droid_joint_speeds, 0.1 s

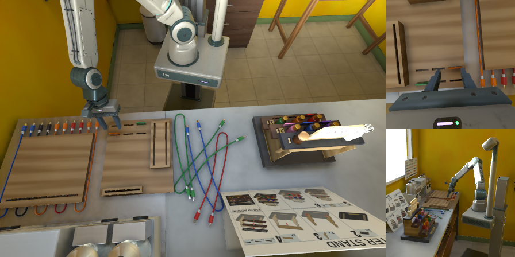R joints 64 35 45 116 -24 24 -23, 524 -192 85, 33 10 -94, 28 -96 0, 48. Torso joints 502. Base. Camera 740 193 740, -39 -8 -92, -21 98 1

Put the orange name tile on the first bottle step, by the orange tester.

[-0.14, 0.19, -0.18, -0.07, -0.13, -0.13, 0.04, 0.56, 0.019, 0.000, 0.000, 0.00]
